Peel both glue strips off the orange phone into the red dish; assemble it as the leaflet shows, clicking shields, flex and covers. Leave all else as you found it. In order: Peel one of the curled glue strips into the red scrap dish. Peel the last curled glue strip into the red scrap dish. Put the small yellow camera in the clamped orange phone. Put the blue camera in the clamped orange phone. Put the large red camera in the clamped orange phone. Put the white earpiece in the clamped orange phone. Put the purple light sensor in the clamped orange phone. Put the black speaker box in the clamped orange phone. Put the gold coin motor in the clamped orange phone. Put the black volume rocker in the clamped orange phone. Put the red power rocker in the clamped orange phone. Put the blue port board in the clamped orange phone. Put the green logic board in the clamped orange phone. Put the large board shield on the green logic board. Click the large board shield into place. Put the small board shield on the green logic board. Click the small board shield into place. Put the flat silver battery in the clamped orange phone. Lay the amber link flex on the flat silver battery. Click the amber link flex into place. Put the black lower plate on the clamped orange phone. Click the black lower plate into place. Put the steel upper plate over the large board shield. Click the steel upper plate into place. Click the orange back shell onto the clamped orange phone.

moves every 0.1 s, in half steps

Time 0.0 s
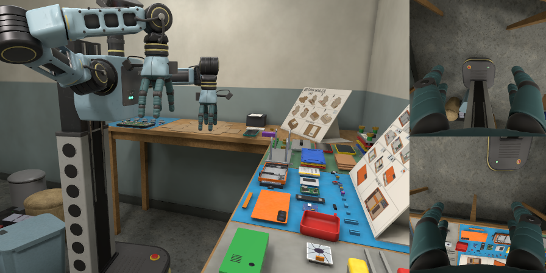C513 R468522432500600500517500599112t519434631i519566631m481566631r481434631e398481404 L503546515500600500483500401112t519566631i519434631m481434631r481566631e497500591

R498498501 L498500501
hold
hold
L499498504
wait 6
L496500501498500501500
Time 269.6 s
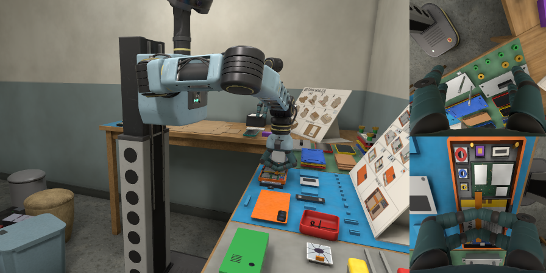C513 R561578469500600500406500533000t519494607i519506607m481506607r481495607e520498409 L575542570500600500576500565112t519566631i519434631m481434631r481566631e521485624

hold
hold
R496508499
R497494497e498488499
R499484489499506502500t500498501i500501501m500501501r500499501e493482494
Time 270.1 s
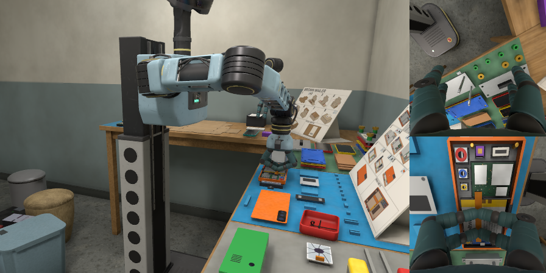C513 R561578469500600500406500533000t519494608i519506608m481506608r481494608e520498410 L575543570500600500576500565112t519566631i519434631m481434631r481566631e521485624

R500476477500512500500t500491501i500508501m500508501r500491501e491482489
R504474462500530500500t500487501i500513501m500513501r500487501
R506478448501546498500t500489501i500512501m500512501r500488501
R510486432500566500500i500508500
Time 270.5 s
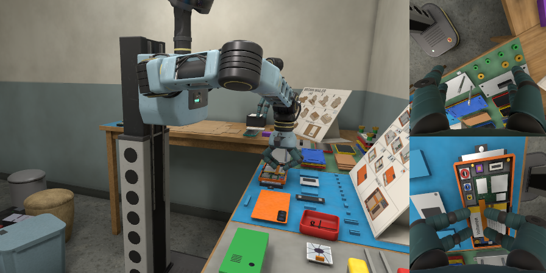C513 R561574463500600500413500548020t519481609i519518609m481518609r481482609e517495407 L575542570500600500576500565112t519566631i519434631m481434631r481566631e521484624

R514492419500580500500
R516496411500590500500e466496464
R515500407500594500500e462494463
R516502405500596500500
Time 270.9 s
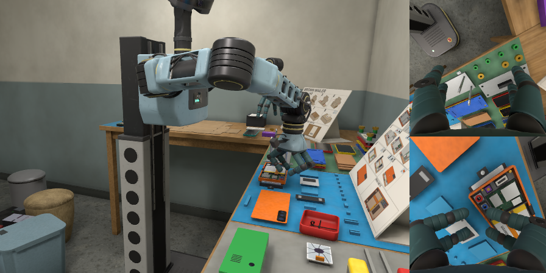C513 R564574449500600500446500584024t519480610i519520609m481520609r481480610e512495400 L575542570500600500576500565112t519566631i519434631m481434631r481566631e521485624

R514504404498596499500
R515504407498594499500
R514506411498590499500
R514506417500582500500e476502481
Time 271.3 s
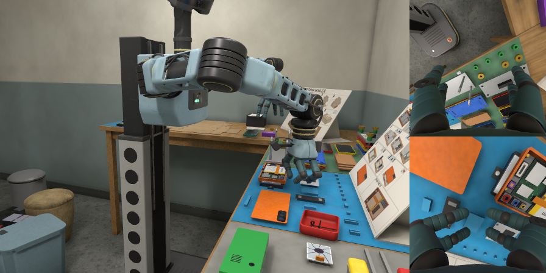C513 R567574435500600500494500600024t519480610i519520609m481520609r481480610e507495395 L575542570500600500576500565112t519566631i519434631m481434631r481566631e521485624

R512506426500574500500
R509506438498562499500
R508506448498550499500
R505510460498534499500
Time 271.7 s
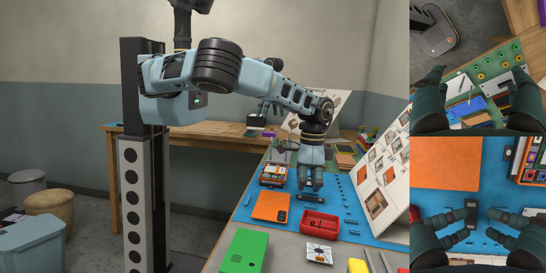C513 R569576425500600500528500596024t519480610i519520609m481520609r481480610e504496393 L575542570500600500576500565112t519566631i519434631m481434631r481566631e521485624

R504512470
R501510480500508500500
hold
hold
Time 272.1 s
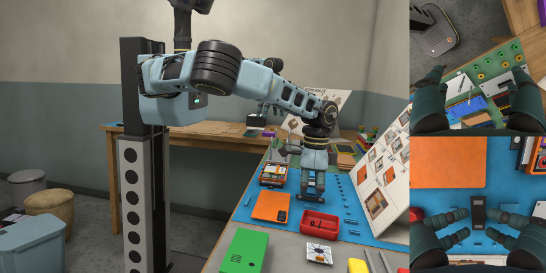C513 R570577422499600500534500594024t519480610i519520609m481520609r481480610e503497393 L575542569500600500576500565112t519566631i519434631m481434631r481566631e521485624

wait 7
R499508502501500498500
R499516502
R499522502
R498522501
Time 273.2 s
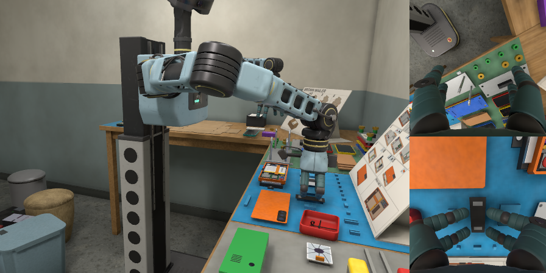C513 R570579422500600500534500594024t519480610i519520609m481520609r481480610e504498393 L575542570500600500576500565112t519566631i519434631m481434631r481566631e521485624

R498516499
hold
hold
hold
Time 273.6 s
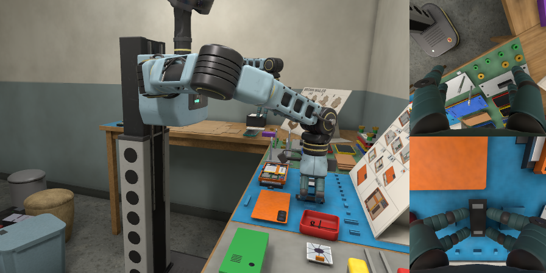C513 R570581422500600500534500594024t519480610i519520609m481520609r481480610e504499393 L575542569500600500576500565112t519566631i519434631m481434631r481566631e521485624

Rt500506499i500495500m500495499r500505499
hold
Rt500505500i500495500m500495500r500505500
Rt500505500i500495500m500495500r500505500
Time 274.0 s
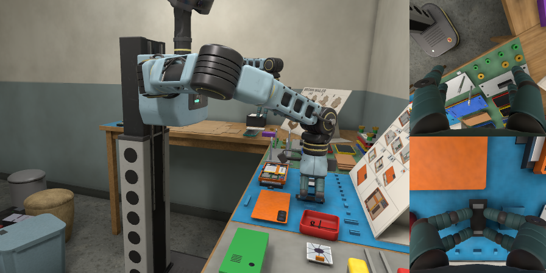C513 R570581422500600500534500594014t519486609i519516609m481516609r481485609e504499393 L575542570500600500576500565112t519566631i519434631m481434631r481566631e521485624

Rt500501500i500500501m500495500r500505500
Rt500501499i500498499m500498499r500501499
Rt500504498i500494497m500495497r500505497
Rt500504497m500495496r500505496
Ri500494497
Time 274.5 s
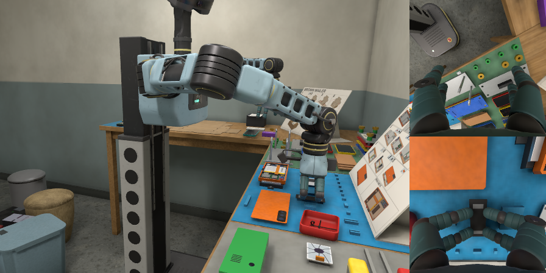C513 R570581422500600500534500594014t519486610i519516610m481515610r481485610e504499393 L575542570500600500576500565112t519566631i519434631m481434631r481566631e521485624

hold
Rr500505497
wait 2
R496490505
R496478515
R494464538
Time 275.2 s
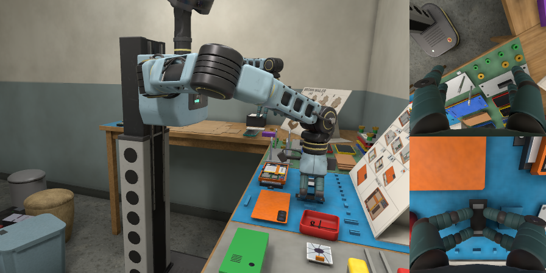C513 R570581422500600500534500594014t519486609i519516610m481515610r481485609e504498393 L575542569500600500576500565112t519566631i519434631m481434631r481566631e521485624

R491458564e517474515
R488458598e527474524
R485462622e538472535
R482474642e549480547
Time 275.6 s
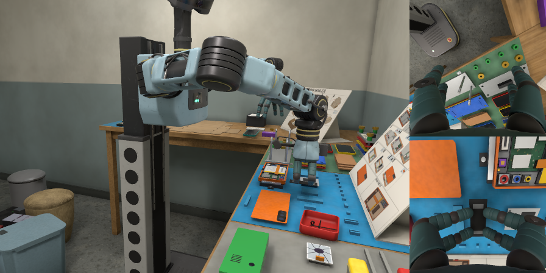C513 R568574436500600500534500594014t519486609i519516610m481515610r481485609e507494396 L575542569500600500576500565112t519566631i519434631m481434631r481566631e521485624

R480484650
R479494652
R479500646
R483504632e555504571
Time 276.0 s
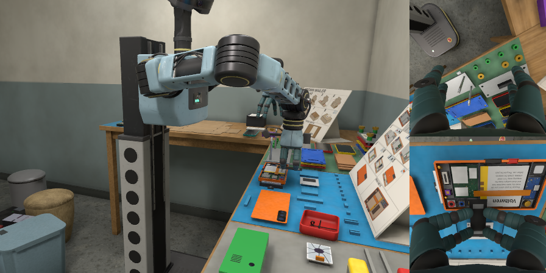C513 R566572459500600499534501594014t519486609i519516610m481515610r481485609e517493406 L575542570500600500576500565112t519566631i519434631m481434631r481566631e521485624

R483506618e548502569
R486506598
R489506580
R491508558
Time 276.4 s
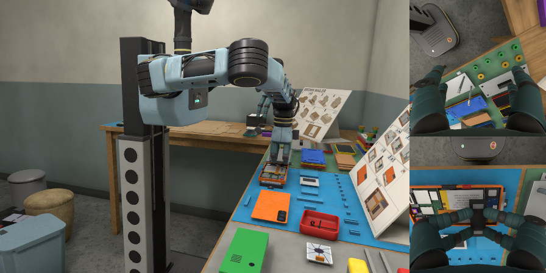C513 R563573477500600499534501594014t519486609i519516610m481515610r481485609e523493416 L575542570500600500576500565112t519566631i519434631m481434631r481566631e521485624

R493510540
R494508521
hold
hold
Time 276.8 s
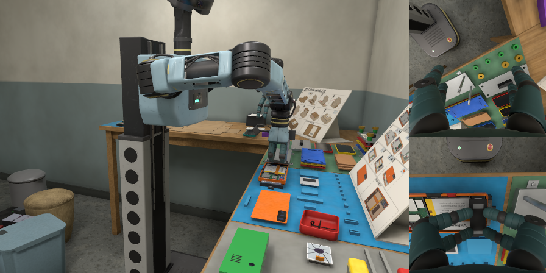C513 R563574482500600500534500594014t519486609i519516610m481515610r481485609e525494420 L575542570500600500576500565112t519566631i519434631m481434631r481566631e521485624

hold
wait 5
R498504499
R496508499
R496512499
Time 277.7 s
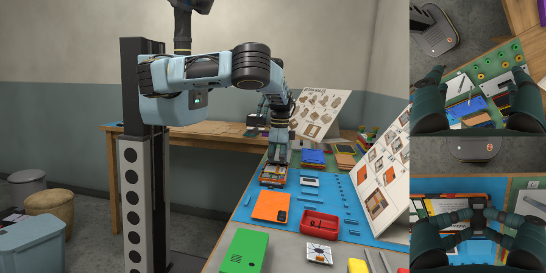C513 R563575482500600500534500594014t519486609i519516610m481515610r481485609e525495420 L575542570500600500576500565112t519566631i519434631m481434631r481566631e521485624

R496512499
hold
hold
R498502499t500502499i500497498m500497498r500503498
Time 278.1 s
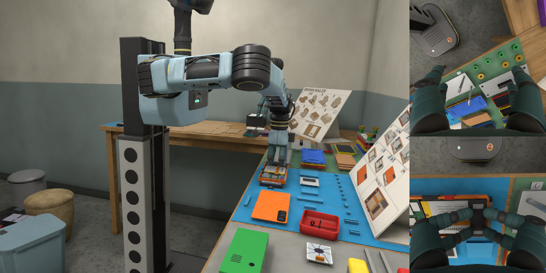C513 R562577482500600500534500594014t519486609i519516610m481515610r481485609e526496420 L575542570500600500576500565112t519566631i519434631m481434631r481566631e521485624

R498500499t500498499i500501499m500501499r500499499
Rt500495499i500503499m500503499r500496499
Rt500495500i500504500m500504500r500495500
Ri500503500
Rr500498500
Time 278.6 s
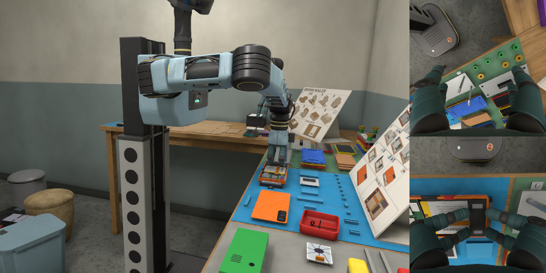C513 R563577482500600500534500594022t519481609i519519609m481519609r481481609e526496420 L575542570500600500576500565112t519566631i519434631m481434631r481566631e521485624

R499496498
R499490498
R498484499
R496482499
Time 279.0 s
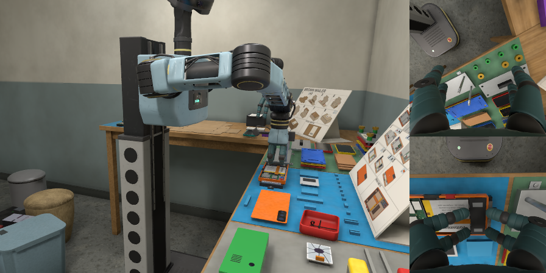C513 R563575482500600500534500594022t519481609i519519609m481519609r481481609e525495420 L575542570500600500576500565112t519566631i519434631m481434631r481566631e521485624

R496480499
R498482499
hold
hold
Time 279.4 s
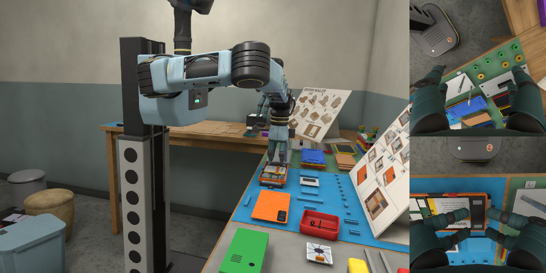C513 R563573482500600500534500594022t519481609i519519609m481519609r481481609e525494419 L575542570500600500576500565112t519566631i519434631m481434631r481566631e521485624

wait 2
R497502497t500505500i500495500m500495500r500505500
R497506497
R499510498t500505500i500495500m500495500r500505500
R498510499t500505500i500495500m500495500r500505500
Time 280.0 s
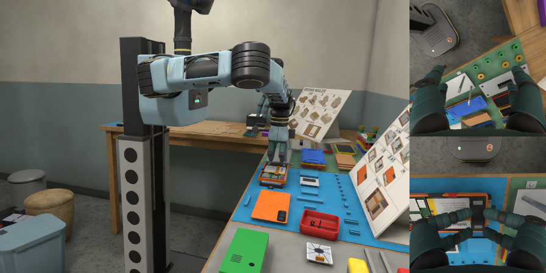C513 R562574482500600500534500594013t519486609i519515609m481515609r481485609e525495419 L575542570500600500576500565112t519566631i519434631m481434631r481566631e521485624

R498510499t500505500i500495500m500495500r500505500
R498510499t500505500i500495500m500495500r500505500
R498510499t500505500i500495500m500495500r500505500
R498508499t500505500i500495500m500495500r500505500
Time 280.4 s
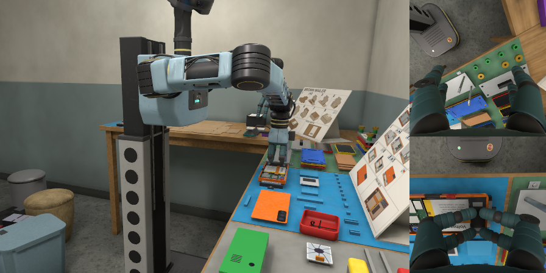C513 R563575482500600500534500594001t519492609i519509609m481509609r481491609e525496420 L575542570500600500576500565112t519566631i519434631m481434631r481566631e521485624

R498508499t500504500i500495500m500495500r500505500
R498508499t500501499i500498499m500498499r500501499
R498512499t500502498i500497498m500497498r500503498
R498514499e504502507
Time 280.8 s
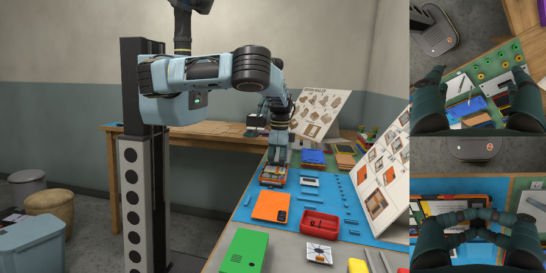C513 R563577482500600500534500594000t519494609i519507609m481506609r481493609e526496420 L575542570500600500576500565112t519566631i519434631m481434631r481566631e521485624

R496516499t500503499i500496498m500496498r500504498
R497520497t500503499i500496498m500496498r500504498
R497524497
R497526497t500503499
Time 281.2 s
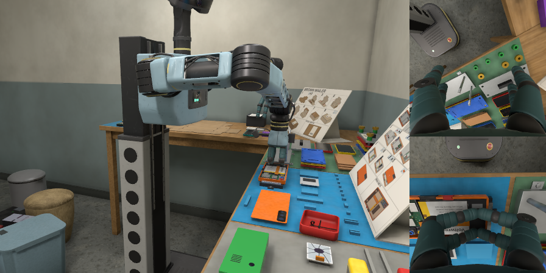C513 R563577482500600500534500594000t519495608i519506608m481506608r481494608e526496420 L575542570500600500576500565112t519566631i519434631m481434631r481566631e521484624

R496526499
hold
R496526499
hold
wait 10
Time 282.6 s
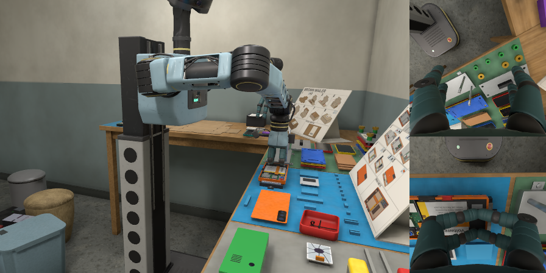C513 R563578482500600501533499594000t519495607i519506607m481505607r481494607e526496420 L575542570500600500576500565112t519566631i519434631m481434631r481566631e521485624

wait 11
R504516486
R512506472
R530496444
R546486415498502499500
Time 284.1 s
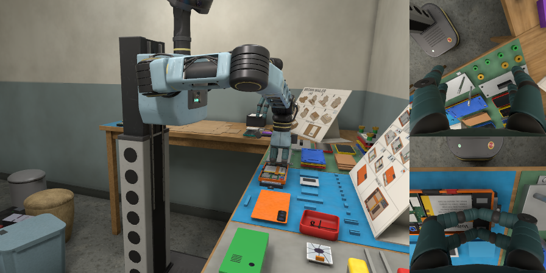C513 R565577478500600500533500594000t519495608i519507608m481506608r481494608e525496419 L575542570500600500576500565112t519566631i519434631m481434631r481566631e521485624

R558478394
R561470390
R556468399498500499500e481488472
R549472412
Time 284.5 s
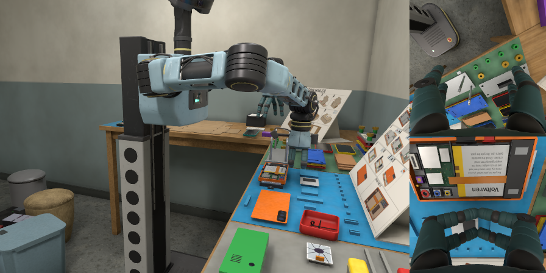C513 R575573461500600500534500594000t519495609i519507609m481506609r481494609e521496412 L575542569500600500576500565112t519566631i519434631m481434631r481566631e521484624

R540480428
R532484444
R518490464
Rt500502499i500497499m500498499r500502499
